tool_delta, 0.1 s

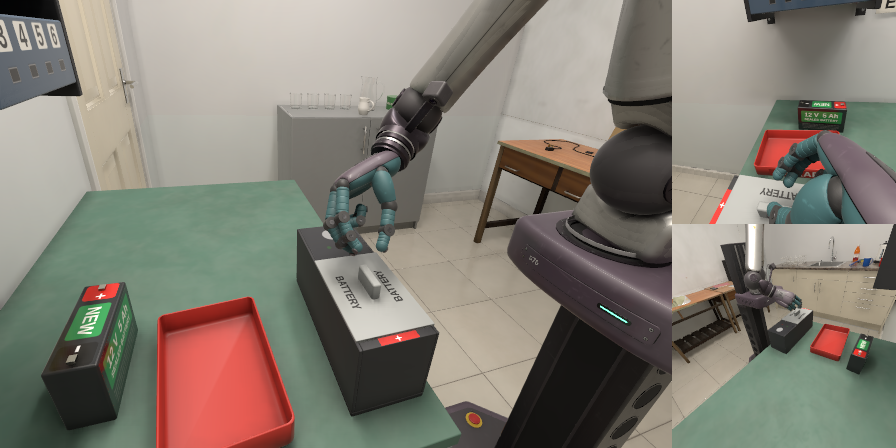R 56 226 389, 15 75 -65, -97 -2 -24, 22, tips 15 28 124, 24 65 125, 6 66 125, -10 40 66, -22 39 60. Base. Camera 410, 3 46 89, 100 -6 0

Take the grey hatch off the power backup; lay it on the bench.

R500498506508501493501t500500500i500500500m500500500r500499500l500500499 B500500500
